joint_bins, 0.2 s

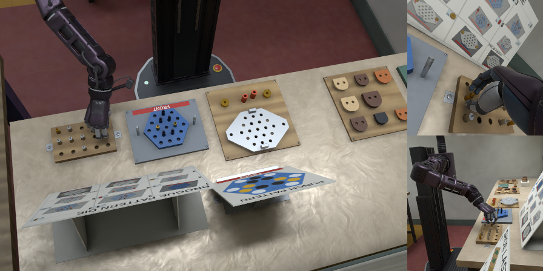R joints 61 87 -92 115 26 -48 85, 428 -406 840, 8 -3 -100, 91 -41 9, 18, tips 12 24 104, 20 54 105, 5 55 105, -9 34 56, -18 33 50. Torso joints 646. Base. Camera 964 -362 1908, -38 20 -90, 29 95 9

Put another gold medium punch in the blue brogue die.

127 128 128 128 127 128 129 58 128 128 128 128 128 128 128 128 128 128 128 128 128 128 128 128 128 128 128
